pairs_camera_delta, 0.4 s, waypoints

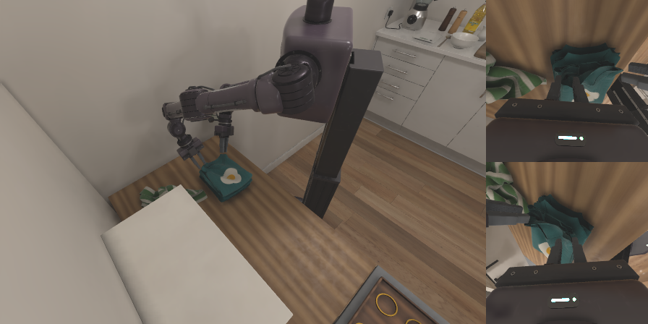R -98 -60 1158, -7 98 20, 45 -15 88, 20. L -199 10 1102, 41 74 53, 79 -58 19, 22. Base. Camera 1725, -3 -66 -75

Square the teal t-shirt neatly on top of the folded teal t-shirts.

R: position x=-2 y=-17 z=-9 rotation rx=+9.2 ry=-4.8 rz=-1.1 grip=+3 | L: position x=-6 y=-13 z=-13 rotation rx=+4.3 ry=-5.0 rz=+4.3 | base forward=+0 left=+0 turn_left=+0.0
